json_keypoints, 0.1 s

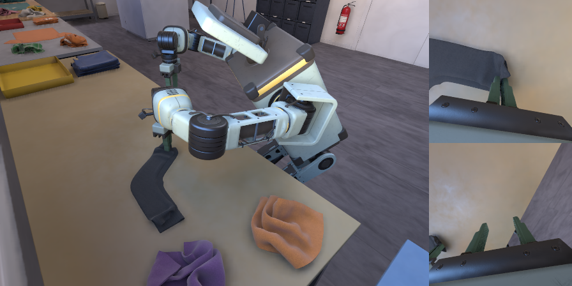R 469 -200 134, 1 0 -100, -45 -89 -1, 54. L 510 107 28, 4 7 -100, -49 -87 -9, 5. Base. Camera 461 872 626, -14 -78 -61, -98 17 0
{"right": {"points": [468.0, -200.2, 254.2, 486.3, -167.0, 134.4, 452.5, -233.1, 134.0]}, "left": {"points": [504.8, 98.5, 147.2, 503.5, 96.6, 26.6, 515.8, 118.4, 28.7]}, "base": [0.0, 0.0, 0.000]}

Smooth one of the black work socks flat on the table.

{"right": {"points": [468.0, -199.9, 254.1, 486.2, -166.7, 134.3, 452.5, -232.9, 133.9]}, "left": {"points": [514.9, 116.4, 153.4, 505.8, 101.3, 34.3, 515.7, 118.7, 33.0]}, "base": [0.2, -0.1, 0.000]}
